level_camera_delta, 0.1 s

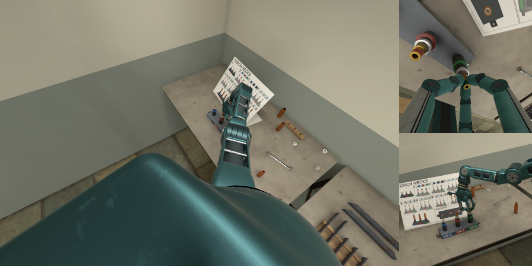R 193 684 502, 18 97 -18, 70 -26 -67, 6, tips 0 -11 153, 10 6 152, -10 6 153. Base. Camera 817, 0 85 53, 100 0 0

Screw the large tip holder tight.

R501499499500553500494t500510495i490494494m511493494 B500500500
